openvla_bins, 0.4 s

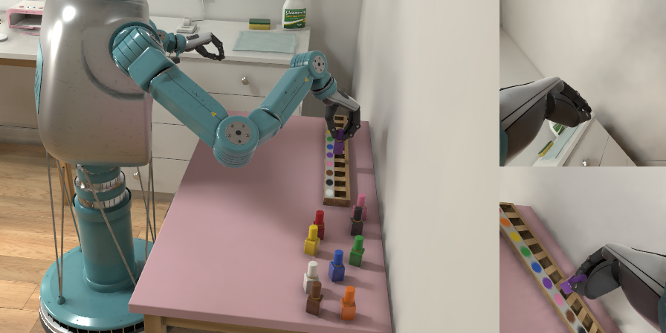R 236 -86 1532, -3 86 51, 99 -6 15, 10, tips 16 33 124, 21 59 125, 4 56 126. L -104 -382 2042, 64 50 58, -68 72 13, 0, tips 14 -43 124, 21 -53 125, 4 -49 125. Base. Camera 1560, 3 -86 -51

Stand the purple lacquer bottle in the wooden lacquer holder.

136 130 155 128 125 128 0 128 128 128 128 128 128 128 128 128 128 128 128 128 128 128 0 128 128 128 128 128 128 128 128 128 128 128 128
